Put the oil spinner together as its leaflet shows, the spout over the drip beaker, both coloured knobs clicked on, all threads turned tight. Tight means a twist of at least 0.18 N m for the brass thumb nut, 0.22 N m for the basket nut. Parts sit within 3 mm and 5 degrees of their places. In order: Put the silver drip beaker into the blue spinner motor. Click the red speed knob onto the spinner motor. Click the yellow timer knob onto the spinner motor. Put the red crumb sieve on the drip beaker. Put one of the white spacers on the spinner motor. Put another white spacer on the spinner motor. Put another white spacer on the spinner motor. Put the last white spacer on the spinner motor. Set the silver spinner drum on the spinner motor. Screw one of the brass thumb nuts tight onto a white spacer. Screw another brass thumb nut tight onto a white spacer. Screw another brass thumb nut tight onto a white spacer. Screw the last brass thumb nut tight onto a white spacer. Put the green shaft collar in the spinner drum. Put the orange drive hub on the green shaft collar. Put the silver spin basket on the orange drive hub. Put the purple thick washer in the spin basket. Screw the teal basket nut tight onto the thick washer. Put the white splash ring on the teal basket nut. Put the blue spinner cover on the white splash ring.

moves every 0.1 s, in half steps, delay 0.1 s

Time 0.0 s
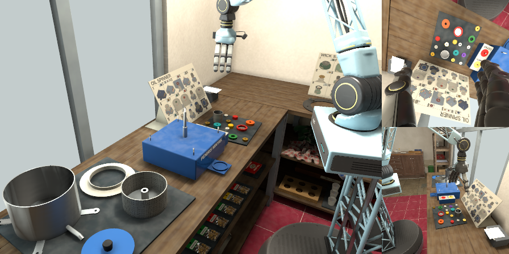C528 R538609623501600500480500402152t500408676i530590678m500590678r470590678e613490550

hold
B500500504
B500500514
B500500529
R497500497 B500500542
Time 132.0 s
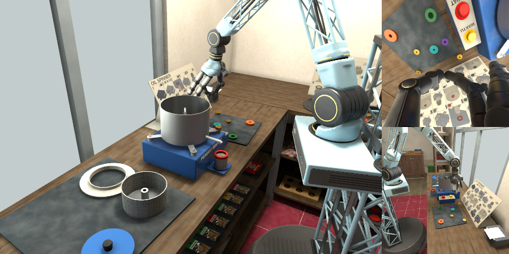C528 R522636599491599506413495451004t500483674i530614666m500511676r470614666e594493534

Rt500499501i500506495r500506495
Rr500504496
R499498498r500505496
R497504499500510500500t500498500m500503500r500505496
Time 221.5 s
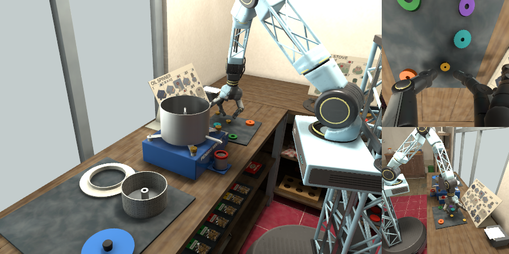C528 R549678619499599510409495542035t500470676i530624657m500528678r470624657e554517542

R500530500501502502500t500501500i500500501m500498500r500500499
R500518500t500504499i500496503m500494498r500497503
R500510500t500502500i500499500m500498500r500501499
Rt500505501m500496501
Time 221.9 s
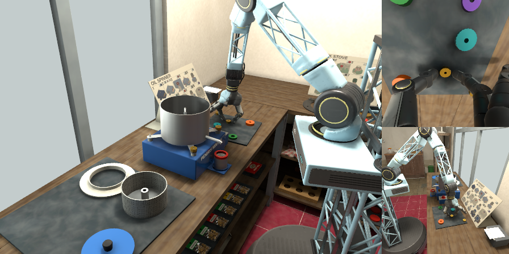C528 R549686619499599510410495542028t500472675i530621661m500524677r470623658e553521547

R499502498t500507501i500506495m500494501
Rt500503501m500496501r500502499
Rm500501500
Rt500503499i500502498m500494498r500498502
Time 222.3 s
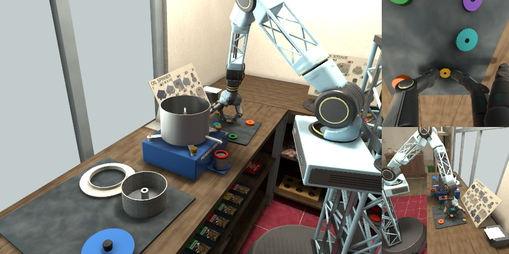C528 R549685619499599510410495542024t500475676i530623658m500522679r470626656e553521546

Rt500507497i500496503m500488495r500494505
R498500501t500509496i500492507m500484494r500493506
R497476499t500509497i500492506m500486495r500492506
R491446495500504500500t500509497i500492506m500486495r500492506
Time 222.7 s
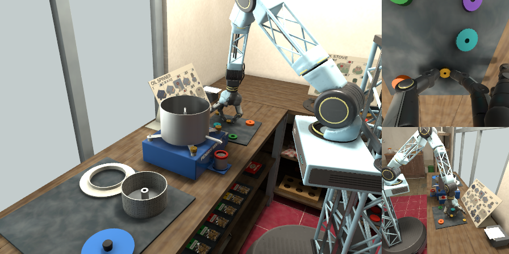C528 R549685619499599510410495542021t500476675i530621661m500521678r470621660e553521546

R472418479500508500500i500492506r500492506e489462429
R448408465500512500500i500492505r500492505e483460409
R431410455500516500500i500492505r500492505e496458413
R423416452497516499500i500492505r500492505
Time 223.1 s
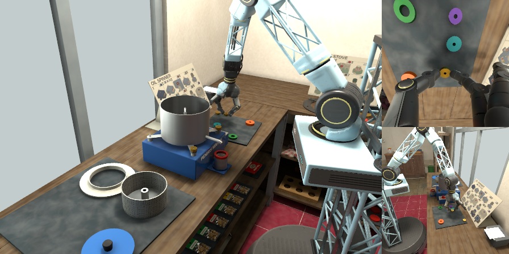C528 R543671615499599510412494547021t500476675i530611668m500520678r470611667e552514533

R416424451497516499500i500492505r500492505
R410428447499516498500i500493504r500492505
R407428444499516498500i500496502r500493504
R405430445498516501500
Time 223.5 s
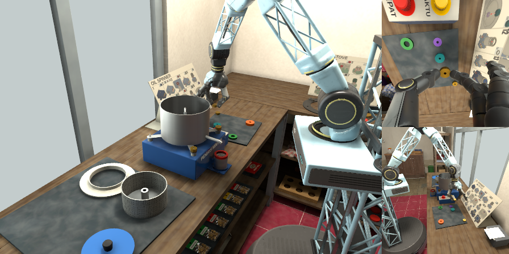C528 R524652603501599510419495559021t500476675i530600674m500520678r470600674e550507511

R403436445498516501500i500498501r500498501
R401438446499518498500
R400440444499516498500e476510438
R400444444500516500500e476512443
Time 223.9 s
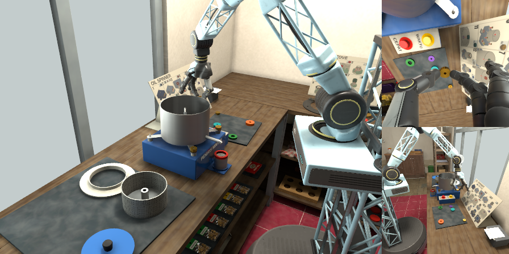C528 R503638592502599510427495569021t500476675i530598675m500520678r470597676e547507497

R400450443498516501500e474516450
R398454439498516501500
R397462435500514500500
R397468431500514500500
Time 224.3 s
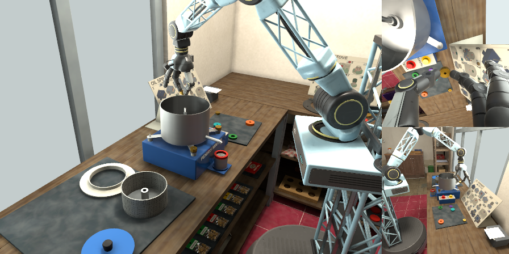C528 R484628581503600509435495576021t500476675i530598675m500520678r470597676e543509489

R399480425500514500500
R405494419498514501500
R414510410498514501500e468534455
R428526402500512500500e471534447
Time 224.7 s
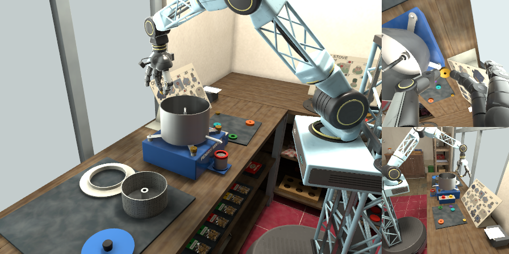C528 R463624565504599509444495583021t500476675i530598675m500520678r470597676e536515481

R447544396500510500500e480528443
R470556393501510502500e490520441
R493562396499510503500e500512439
R509562403498508501500
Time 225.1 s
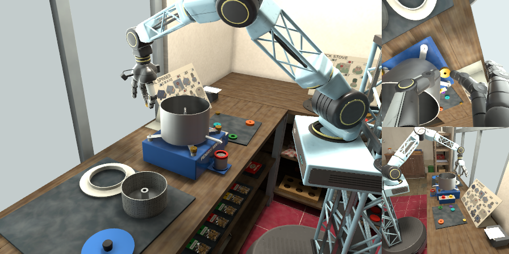C528 R451632543505599509451495587021t500476675i530598675m500520678r470597676e531522469

R518552425500506500500
R519538448500504500500
R514520470
R506506489
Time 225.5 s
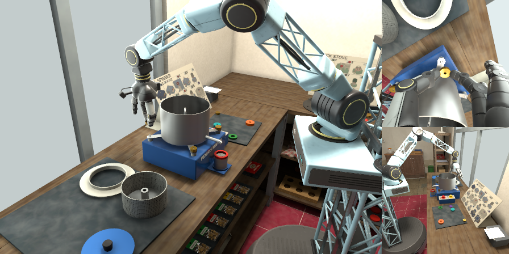C528 R454643527506599509456494589021t500476675i530598675m500520678r470597676e533522458

R501500497
R500500500
hold
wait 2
R501512502501502502500
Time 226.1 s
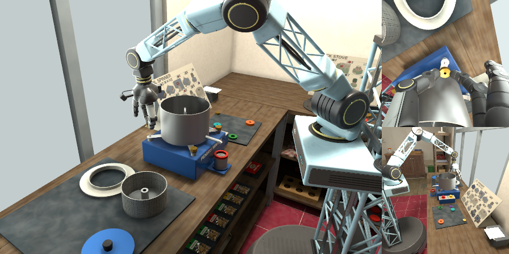C528 R455644525506599509456495589021t500476675i530598675m500520678r470597676e534522458

R502526504
R502534504503500501500
R501532502503500503500
R502524499
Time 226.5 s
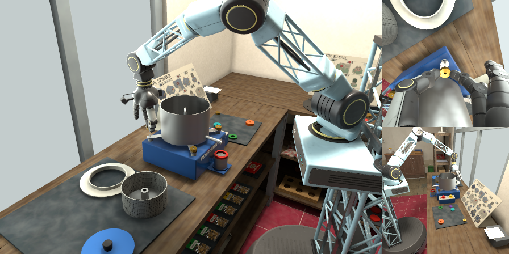C528 R455649526505599510456493590021t500476675i530598675m500520678r470597676e532524458

R500514500
hold
hold
hold
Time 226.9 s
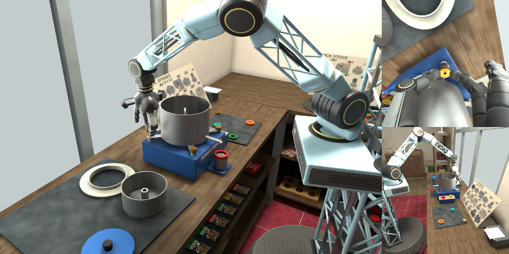C528 R455652526504599510456492590021t500476675i530598675m500520678r470597676e531525457

R502502499
R500508500
R500510500
R500512500
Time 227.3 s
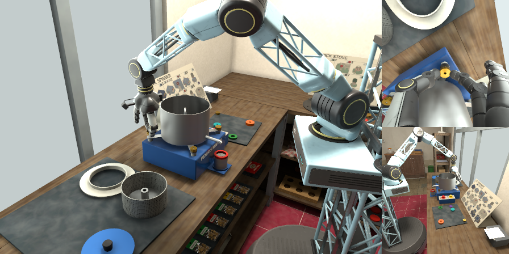C528 R455654525504599510456492590021t500476675i530598675m500520678r470597676e531525457

R501512502
R501510502
R501508502
hold
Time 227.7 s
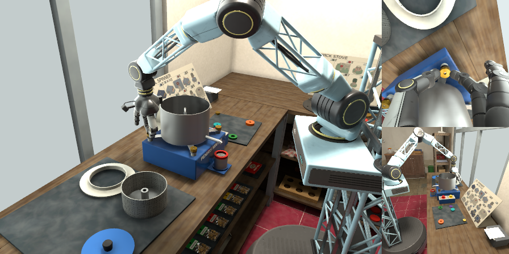C528 R455656525504599510456492590021t500476675i530598675m500520677r470597676e530526458

hold
R500500500
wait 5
R499502498503498492500t500506498m500491497
R498502496508498483500t500501500m500498500
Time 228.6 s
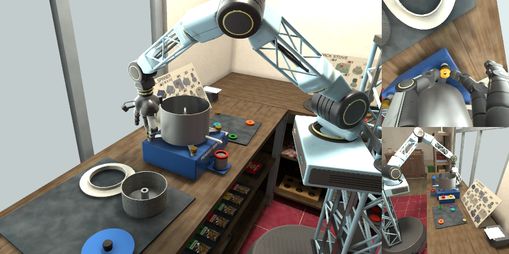C528 R455656525504599511456492590021t500476675i530598675m500520678r470597676e529527457

R496502495512498482500t500499500m500501500
R496502495513498484500
R497502497512498486500t500498500m500500499
R491502495508500488500
